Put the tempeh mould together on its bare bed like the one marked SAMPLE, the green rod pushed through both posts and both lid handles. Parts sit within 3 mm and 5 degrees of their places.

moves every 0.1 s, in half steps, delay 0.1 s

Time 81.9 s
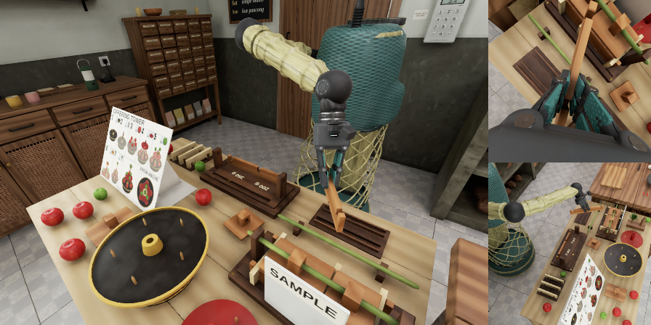C532 R549590368492592462403502525012e506508498

R458490531500568500500
R456494532499570498500
R458498531501570497500
R458500531502570499500
R457498529500570500500
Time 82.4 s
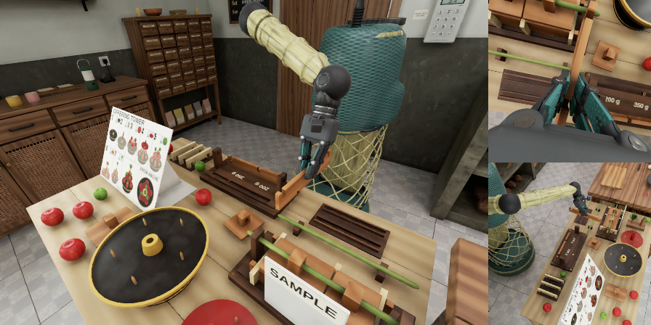C532 R537589377472592474438504578012e512497499

R458498531500568500500
R456500532500568500500
R454500532500570500500
R455500534500570500500
R453498535500568500500
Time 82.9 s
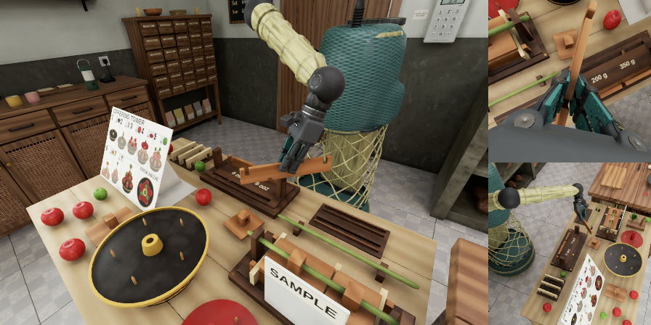C532 R524589385462592495498505600012e516494498

R449500538502568499500
R444500542502568499500
R439502546500566500500
R427508552500558500500
R417520560500546500500
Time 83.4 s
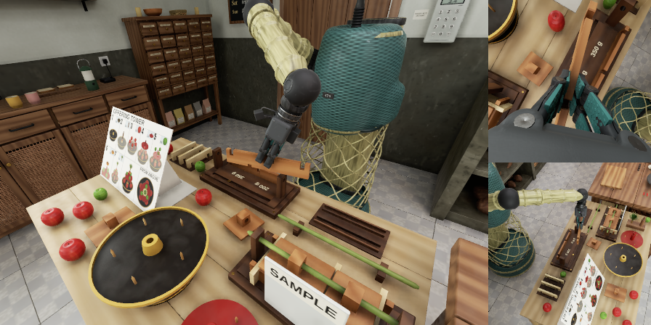C532 R508589397466592517556505583012e513495500

R417544560500524500500
R423564553500508500500
R445580537
R467588522
R488572508
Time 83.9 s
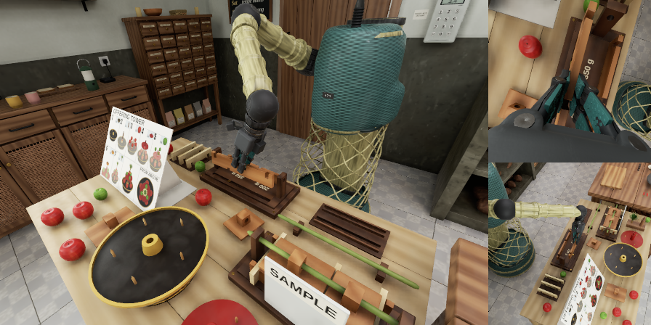C532 R491607409468592521565505576012e502502506

R499548503
R502520499
R500506500
hold
hold
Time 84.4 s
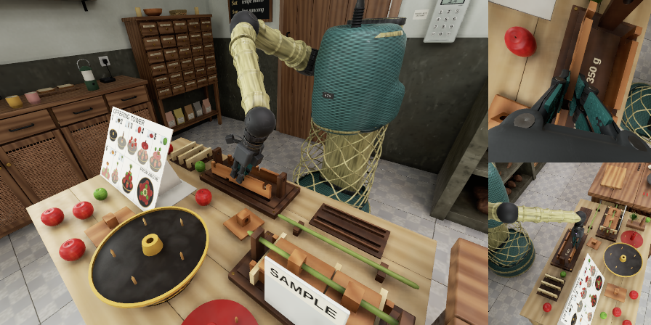C532 R490614410468592521565505576012e501505505

R502498499
hold
R502498499
R502496499
hold
R502498499
hold
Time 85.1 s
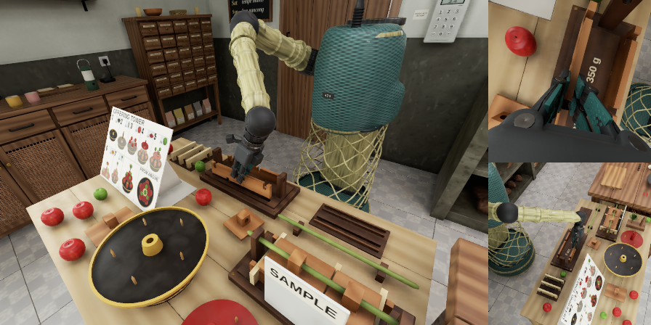C532 R490614410468592521565505576012e501505505

hold
R500502500
R499506503501502502500
R499510503
R499510503
R500510500
R500508500
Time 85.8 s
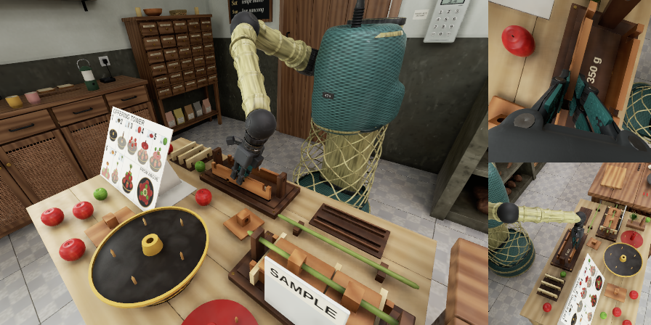C532 R490616410467592522565505576012e501506504

R501506502
R499502504
R499502504502500499500
R501502502504500499500
R501506497507500496500
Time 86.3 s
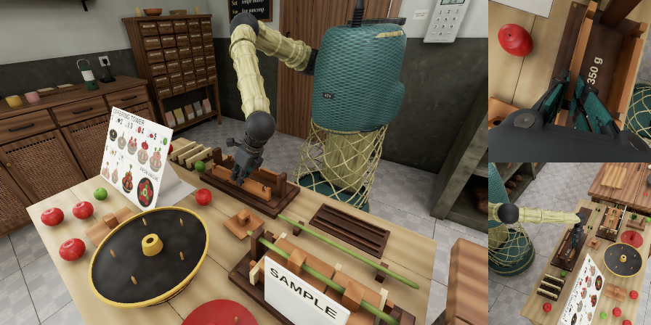C532 R490617410468592522565505576012e501507504

R501508496509500495500
R499508498507500496500
R499504498
hold
hold
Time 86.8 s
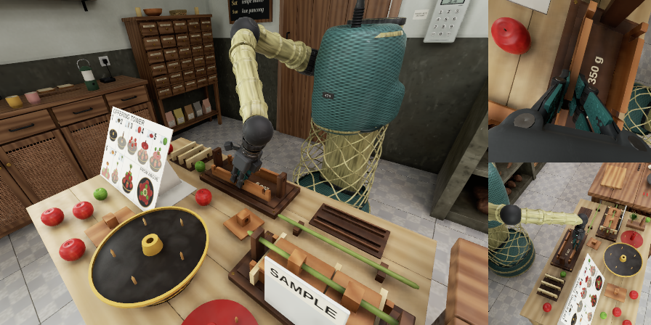C532 R490619410471592527565499576012e501511502

R500502500500500500516
hold
hold
hold
hold
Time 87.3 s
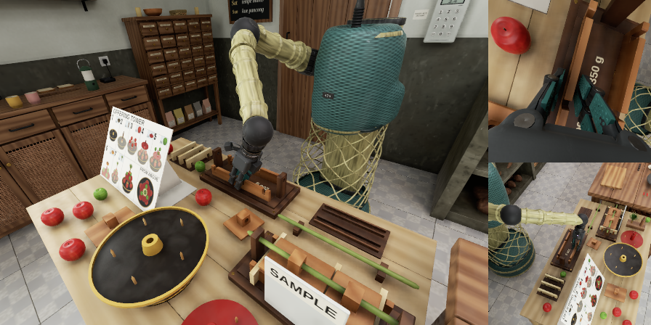C532 R490619410470592527565499576028e501511502

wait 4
R498500501
hold
hold
hold
R503478501
R501454504
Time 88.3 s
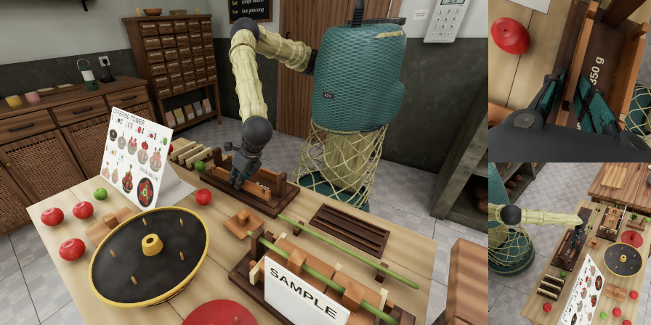C532 R489619410471592527565499576028e501510502

R496424512500494500500
R486408528500484500500
R472422560499468498500
R459448592499452498508
R450472608499440498500
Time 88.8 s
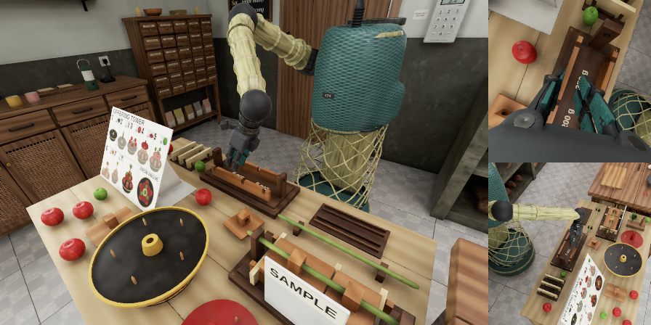C532 R485600419467592521551499586028e495494520

R450486609499434498500
R452496609499428498500
R450498609501424497500
R451500607501426497500e455494661
R451502607501426497500e482474649
